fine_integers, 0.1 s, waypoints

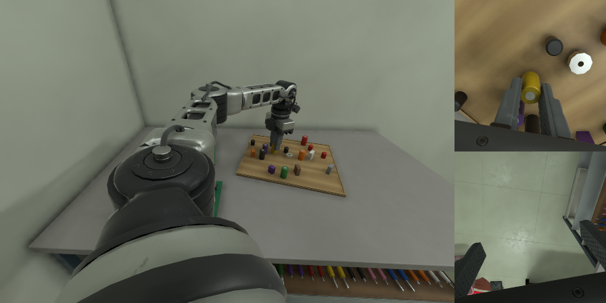R 353 -196 374, 0 0 -100, 0 100 0, 110. L 431 593 45, 0 0 -100, 5 -100 0, 21. Base. Head 72 33. Camera 68 85 407, 26 79 -55, 95 -31 0
35268,-19603,37414,8,-31416,-7,11000,43067,59317,4455,-31365,-774,42,2059,0,0,0,12557,5823

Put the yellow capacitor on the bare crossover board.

35311,-19663,37436,7,-31417,-9,11000,42945,59363,8389,-31352,-948,-95,12,-3,-1,0,12450,5844
